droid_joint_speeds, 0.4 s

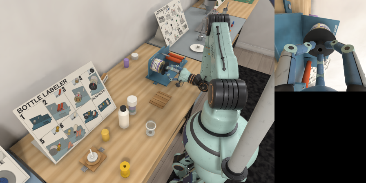R joints 83 66 126 116 99 -166, 246 -413 85, 94 -35 0, -13 -35 93, 25, tips 0 -21 145, 17 10 144, -18 10 144. Torso joints 316. Base. Camera 199 614 844, 17 -71 -69, -97 -24 1

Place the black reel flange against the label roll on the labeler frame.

[-0.06, -0.01, -0.03, 0.07, 0.00, 0.04, 0.93, 0.000, 0.000, 0.000, 0.000, 0.000, 0.000, 0.000, 0.000, 0.000, 0.000, 0.000, 0.000, 0.000]
